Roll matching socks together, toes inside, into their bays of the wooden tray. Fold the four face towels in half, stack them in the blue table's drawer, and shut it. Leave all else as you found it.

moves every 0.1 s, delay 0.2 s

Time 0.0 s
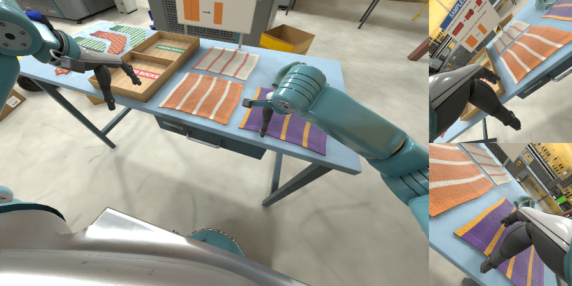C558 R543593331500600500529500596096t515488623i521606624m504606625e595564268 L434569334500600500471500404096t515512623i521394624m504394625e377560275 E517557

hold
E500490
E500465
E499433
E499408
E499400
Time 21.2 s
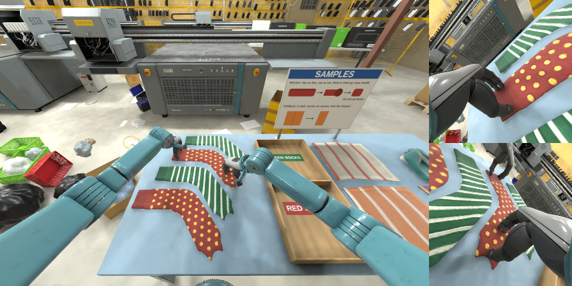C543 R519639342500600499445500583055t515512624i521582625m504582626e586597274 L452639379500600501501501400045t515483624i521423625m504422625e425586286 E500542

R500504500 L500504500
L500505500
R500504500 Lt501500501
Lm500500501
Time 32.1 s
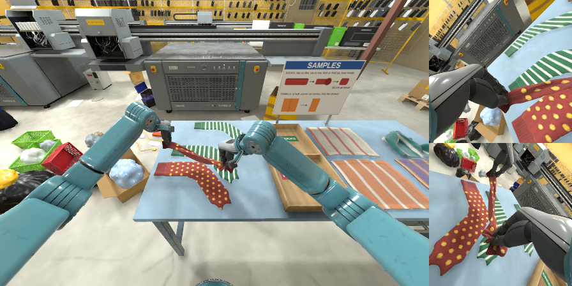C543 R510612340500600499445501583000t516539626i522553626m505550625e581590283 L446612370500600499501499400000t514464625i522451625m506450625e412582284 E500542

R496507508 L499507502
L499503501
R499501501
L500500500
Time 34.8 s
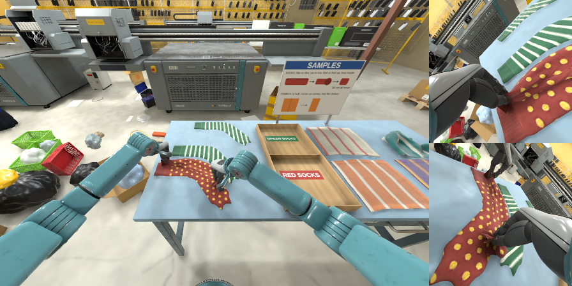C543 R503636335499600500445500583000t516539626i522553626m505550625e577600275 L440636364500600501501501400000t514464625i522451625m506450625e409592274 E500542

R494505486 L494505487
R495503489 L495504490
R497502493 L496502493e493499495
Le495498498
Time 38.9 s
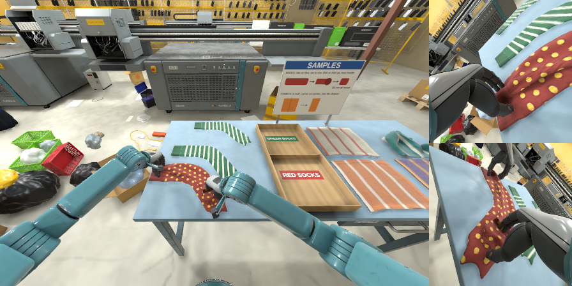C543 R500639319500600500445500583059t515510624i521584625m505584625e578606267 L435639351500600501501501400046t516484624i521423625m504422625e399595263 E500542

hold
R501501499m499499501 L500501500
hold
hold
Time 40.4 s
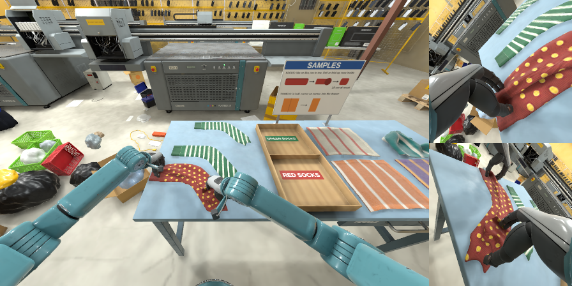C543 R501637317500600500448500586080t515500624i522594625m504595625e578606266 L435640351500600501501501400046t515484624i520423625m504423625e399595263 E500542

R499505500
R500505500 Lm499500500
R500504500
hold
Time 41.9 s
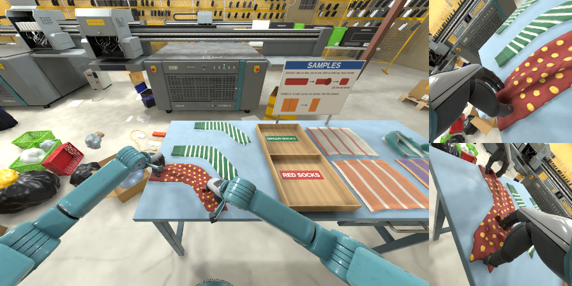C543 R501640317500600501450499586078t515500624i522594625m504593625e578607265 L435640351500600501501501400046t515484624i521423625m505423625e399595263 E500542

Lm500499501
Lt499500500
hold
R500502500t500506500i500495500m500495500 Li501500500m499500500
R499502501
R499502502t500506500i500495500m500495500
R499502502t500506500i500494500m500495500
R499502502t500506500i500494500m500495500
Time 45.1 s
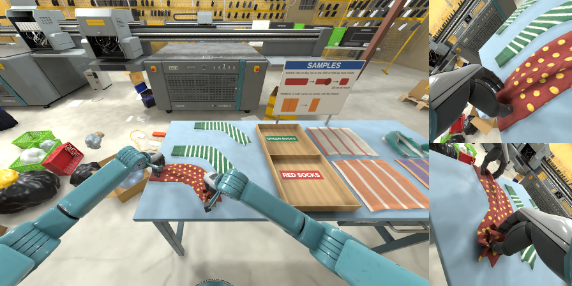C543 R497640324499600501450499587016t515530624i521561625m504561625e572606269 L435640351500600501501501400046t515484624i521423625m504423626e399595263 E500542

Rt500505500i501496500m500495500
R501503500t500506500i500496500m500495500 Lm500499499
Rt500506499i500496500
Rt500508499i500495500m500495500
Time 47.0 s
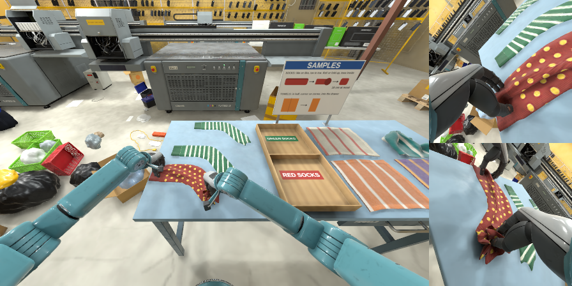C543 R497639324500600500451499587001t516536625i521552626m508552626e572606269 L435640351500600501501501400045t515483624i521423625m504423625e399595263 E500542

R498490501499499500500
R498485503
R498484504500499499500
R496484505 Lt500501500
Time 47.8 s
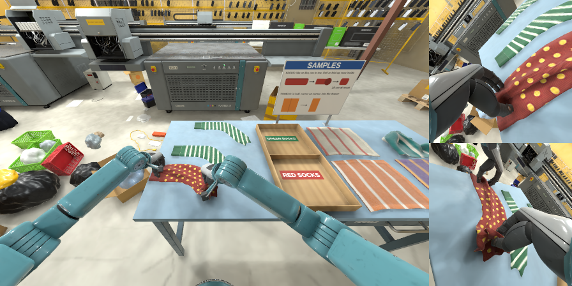C543 R495630327501600499448501585001t516536625i522552626m509552626e570603274 L435640351500600501501501400046t515484624i521423625m504423625e399595263 E500542

R492492512500498500500
R492493513500498500500
R491496513500498500500 Li499500500
R491499514500498500500 Lm500499500
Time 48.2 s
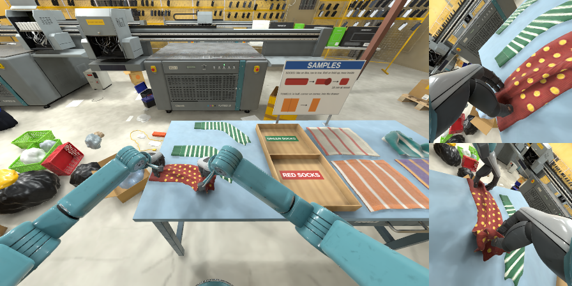C543 R491626332501600499446501584001t517536625i522552626m509552626e566599278 L435640351500600501501501400046t515484624i521423625m504423625e399595263 E500542

R491501514500497500500
R491502514500497501500
R490503513500497501500 Li501500500
R491504513501498500500
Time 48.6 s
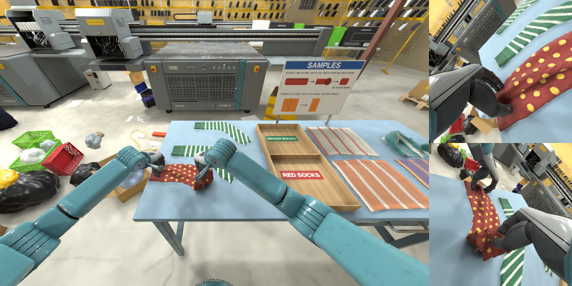C543 R487626338500600499442501582001t517536625i522552626m509552626e560596282 L435640351500600501501501400046t515484624i521423625m504423625e399595263 E500542

R491506512501498500500
R492508512500497500500
R493510511500497500500
R494512509500497500500 Lt500500501
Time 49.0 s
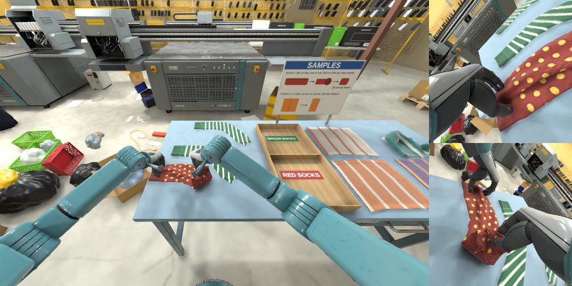C543 R483628344501600499439501579001t517536625i522552626m509552626e556593284 L435640351500600501501501400046t515484624i521423625m504422625e399595263 E500542

R495513506
R496512505500498500500
R498510503 Lt501500500
R499507502
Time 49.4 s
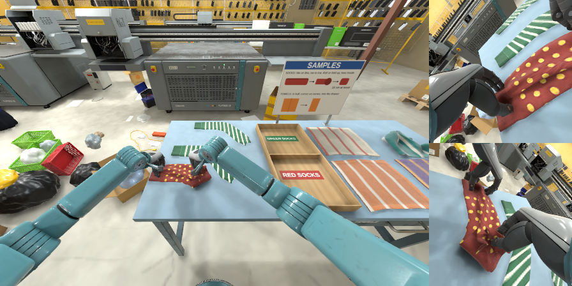C543 R481633347501600499437501577001t517536625i522552626m509552626e553592284 L435640351500600501501501400046t515484625i521423625m504422625e399595263 E500542

hold
hold
hold
R498499501500497500500
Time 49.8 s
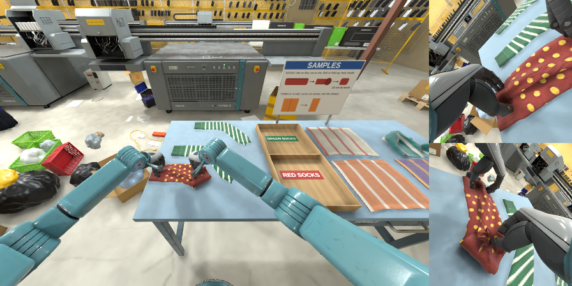C543 R480635347501600499436501577001t517536625i522552626m509552626e552592284 L435640351500600500501500400046t515484625i521423625m504422625e399595263 E500542

R496497502501494501500 Lt500500499
R494495503501491501500e502489508 Lm500500501
R493495504501489501500e502484512
R492497503500487500500e500483513
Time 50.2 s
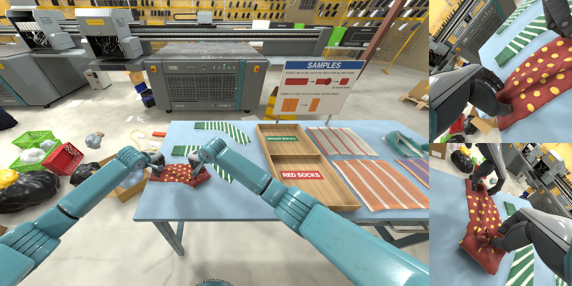C543 R479635348500600500432500573001t517536625i522552626m509552626e552592285 L435640351500600500501500400046t515484624i521423625m504422625e399595263 E500542

R492499502500487500500e498484511
R492501502500487500500i497475487e496485509
R493503501500487500500e494486508
R493505500500487500500e492488506
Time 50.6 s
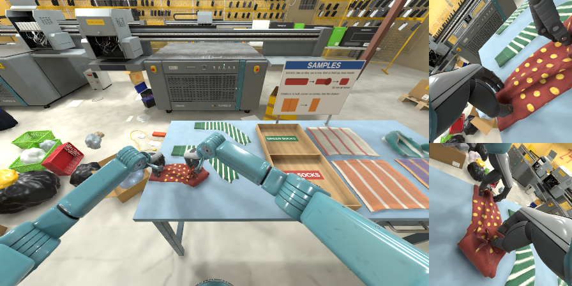C543 R475634349500600501418500557001t517536625i522552626m509552626e551583291 L435640351500600501501501400046t515484624i522423625m504423626e399595263 E500542

R494505500500489501500e491490506
R495505500500492500500e492492503 Lm499499500
R497504500500495500500e494494502
hold
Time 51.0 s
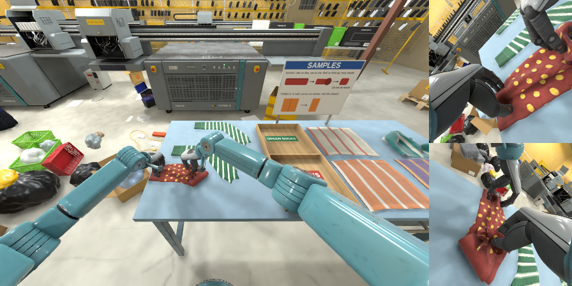C543 R473635349500600501410500544001t517536625i521552626m509552626e549579293 L435640351500600501501501400046t515484624i522423625m504423626e399595263 E500542

hold
hold
Lm501499499
R498501501t502532484i498480490m496490494
R497502502t500513494i499497497m496502498 Li499500500m501499500
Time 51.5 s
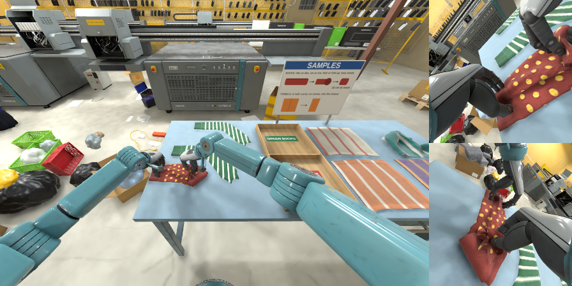C543 R472636349500600501409499541001t517536625i521552626m509552626e547578293 L435640351500600501501501400046t515484624i522423625m503423625e399595263 E500542

R496501502t498491499i500514500m498515500e494495502
R496501501t499484500i500518500m499518500e495493503 Lt500500501m500500501
R497502502t499481500i500520499m499518500e495494502
R497501502t499487501i500511500m499509500e494496501
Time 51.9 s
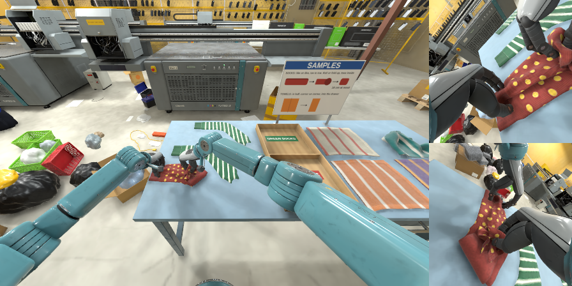C543 R471637350500600501409499541009t516535623i521559626m505560625e545577293 L435640351500600501501501400046t515484624i521423625m504422625e399595263 E500542

R497501502i500504500e494496501
R496501501t500497500i500499500e494496501
R497500501e495496501
R497500502e494496500
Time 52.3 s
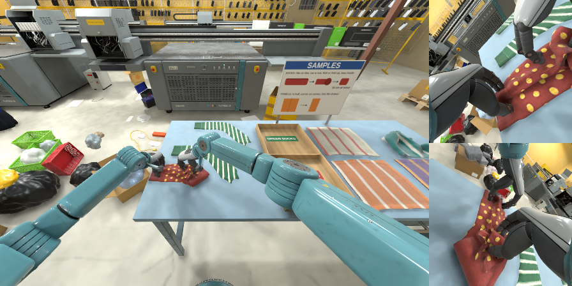C543 R469637350500600500409500541039t515519624i521573626m504573625e542574294 L435640351500600500501500400046t515483625i521423625m504422625e399595263 E500542

R497500502t500501500e493496501
R496500501
R496500502t500502500 Lt500501499m500501500
R496500502t500502500
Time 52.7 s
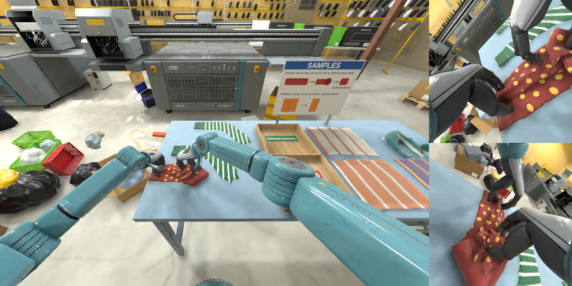C543 R468637351500600501409500541039t515518624i521572625m504573625e541573294 L435640351500600500501500400046t515483625i521423625m504422625e399595263 E500542

R496500501t500503500
R497500501t500504500i500498500m500499500
Rt501509499i500494499m500497499 Lm499500500
Rt501513498i500491499m500495499 Li501500500
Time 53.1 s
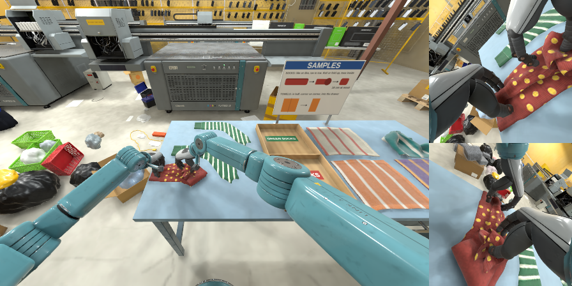C543 R467637352500600500409500541036t515521624i521572625m504573625e537572293 L435640351500600501501501400046t515484624i521423625m504423625e399595263 E500542

Rt500498500i500502500m500501500 Lt500499500
Rm500502501
Rt499490502
Rt500496501
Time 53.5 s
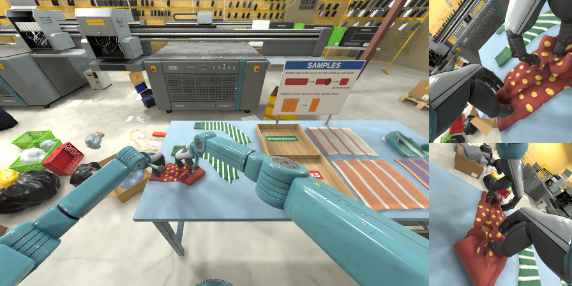C543 R466637352500600501409499541027t516527623i521568625m504571625e536572293 L435640351500600501501501400046t515484624i521423625m503423625e399595263 E500542

Lm501499500
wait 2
Lt500500501
hold
Li499500501
hold
Li499500500m500500501
R500496501
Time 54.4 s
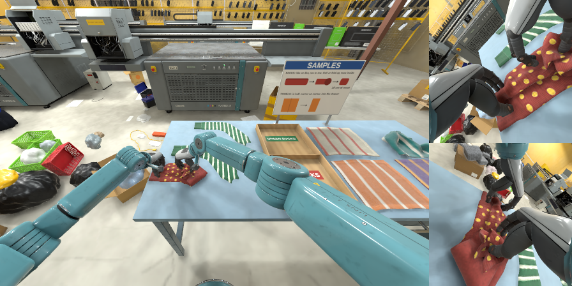C543 R466637352500600501409499541036t515521625i521572625m504572625e536572293 L435640351500600500501500400046t515484625i521423626m504422625e399595263 E500542

R500490501
R502482500499501500500
R504476500499502499500 Li501500500
R508475499500504500500 Lt500500499
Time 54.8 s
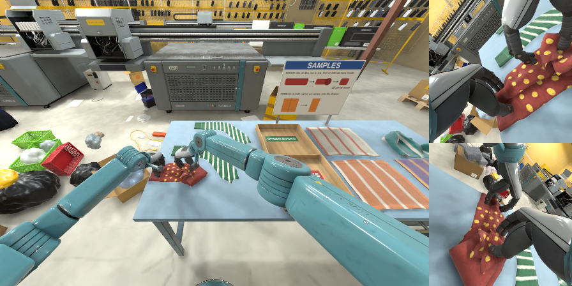C543 R467633352500600500409500542036t515521625i521572625m504572625e539570294 L435640351500600501501501400046t515484625i520423625m504423626e399595263 E500542

R513477497500505500500
R518482495499506500500e533491509
R521484494500506500500
R523488492500506500500 Lm499499500
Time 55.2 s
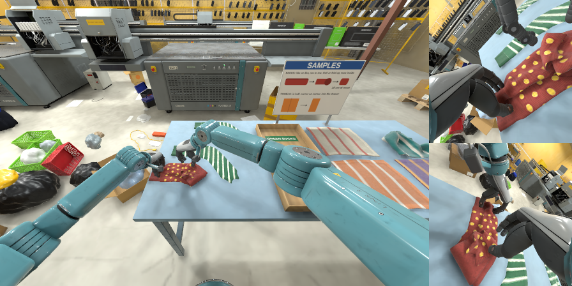C543 R472623351500600500412500548036t515521625i521572625m504572625e551566298 L435640351500600501501501400045t515484624i521423625m504423626e399595263 E500542

R524490492499507500500
R525493492499507500500
R525494492500506500500
R525496491500506500500
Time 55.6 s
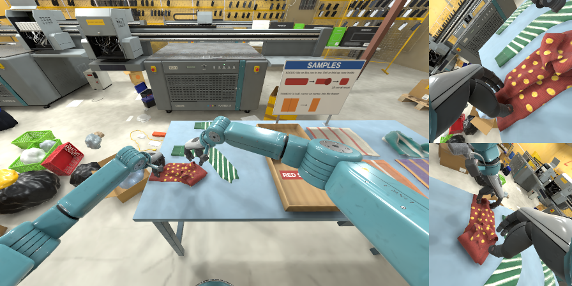C543 R482618347500600500418500557036t515521625i521572625m504572625e566565299 L435640351500600501501501400046t515484624i521423625m504423625e399595263 E500542

R525496491499506500500
R525497491499505500500
R525498491500505499500e526496494 Lm500500499
R524498490500505500500 Li499500500
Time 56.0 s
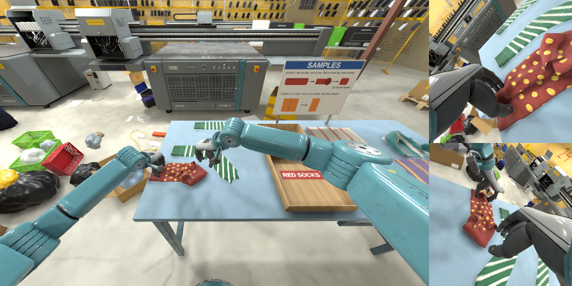C543 R493616343500600500423500564036t515521625i521572625m504572625e578565298 L435640351500600501501501400046t515484624i521423625m504423625e399595263 E500542

R523499491500505500500 Lm501500500
R518500493 Lt500500501
R512500495499502500500
R506500498
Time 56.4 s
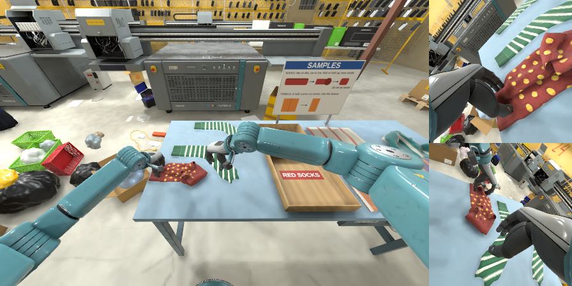C543 R503616340500600500427499569036t515521625i521572625m504572625e588564295 L435640351500600501501501400046t515484624i521423625m504423625e399595263 E500542

hold
R501500500 Li501500500
hold
R500500500
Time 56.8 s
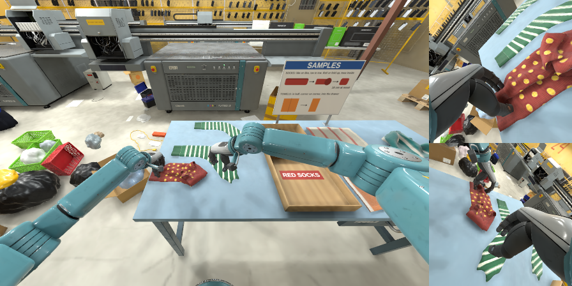C543 R504616339500600500428500569036t515521625i521572625m504572625e589564294 L435640351500600500501500400045t515483625i520423625m504423625e399595263 E500542

L500494500
L500485500
L500474500500500501500
L500465500499500501500
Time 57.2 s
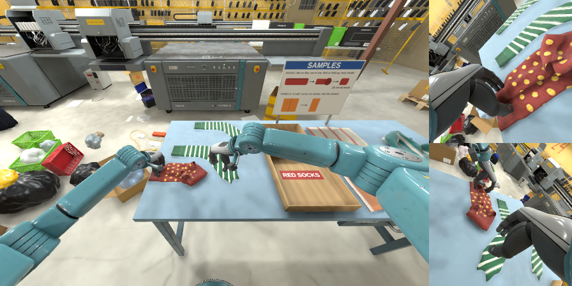C543 R505616339500600500428500569036t515521625i521572625m504572625e589564294 L435637351500600500501500400046t515484625i521423625m505423625e399594264 E500542

L499461498499503500500
L498461496500507500500
L497466493500512500500
L496472492500515500500
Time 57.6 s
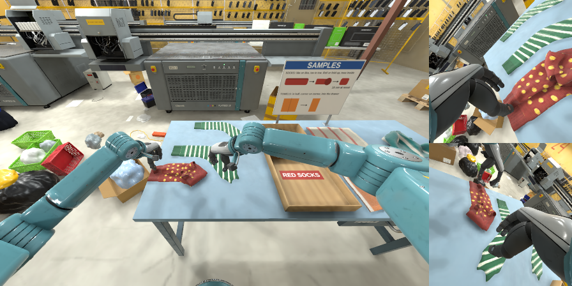C543 R505616339500600500428500569036t515521625i521572625m504572625e589564294 L435623350499600500498500400046t515484625i521423625m505423625e397590266 E500542

L496479492499515500500
L496483493499515499500
L496488492500516499500
L496490492500516500500
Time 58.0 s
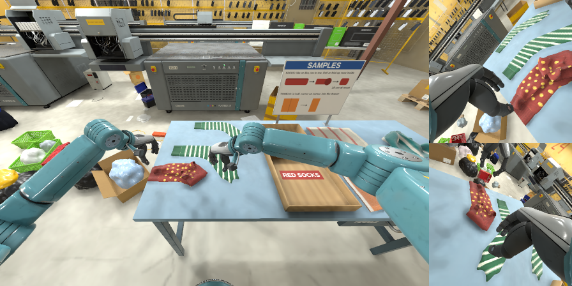C543 R505616339500600500428500569036t515521625i521572625m504572625e589564294 L434612347499600500477499403046t515484625i521423625m505423625e391584266 E500542

L496492492500516500500
L496493493500516500500
L496495492499516500500
L496496492499516500500
